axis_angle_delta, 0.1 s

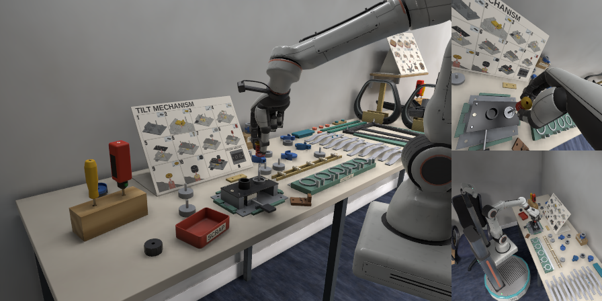R 517 -27 174, -1 -2 -100, 62 -78 1, 23, tips 22 43 176, 34 88 178, 9 86 177, -14 61 80, -31 59 72. Base. Camera 134 880 476, 47 -83 -31, -87 -49 1

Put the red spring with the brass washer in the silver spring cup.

position: 0.0 -0.1 -1.1; gripper: 0.8; thumb: 0.2 1.1 -0.3; index: -0.1 -0.8 -0.2; middle: 0.0 -0.3 -0.1; ring: 0.0 0.0 0.0; little: 0.1 0.0 0.0
base: 0.0 0.0 0.0
